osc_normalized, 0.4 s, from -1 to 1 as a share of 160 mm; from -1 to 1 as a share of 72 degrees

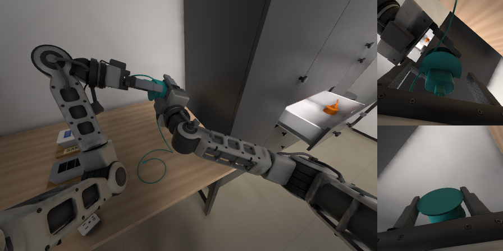R 514 134 421, 87 48 12, -13 45 -89, 78. L 490 162 439, 47 -76 -45, 69 64 -35, 110. Base. Head 6 42. Camera 123 8 625, 74 7 -67, 10 -100 0

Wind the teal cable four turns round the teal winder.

[0.000, 0.000, -0.005, -0.090, 0.146, 0.084, -0.24, -0.001, 0.002, 0.000, 0.285, -0.456, -0.271, -1.00, 0.000, 0.000, 0.000, 0.000, 0.000]
